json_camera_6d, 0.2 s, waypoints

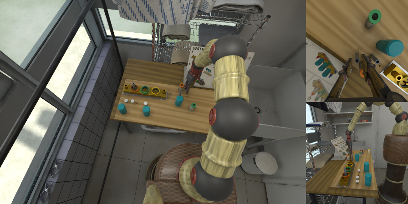R 281 -113 1133, 0 44 90, -84 48 -24, 32. Base. Camera 1070, 0 -44 -90
{"arm": {"position": [0.281, -0.113, 1.133], "rotation": [0.535, 0.757, -0.375, -0.845, 0.479, -0.239], "gripper": 0.032}, "base": [0.000, 0.000, 0.000]}

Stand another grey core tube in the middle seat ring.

{"arm": {"position": [0.281, -0.107, 1.146], "rotation": [0.535, 0.757, -0.375, -0.845, 0.479, -0.239], "gripper": 0.032}, "base": [0.000, 0.000, 0.000]}
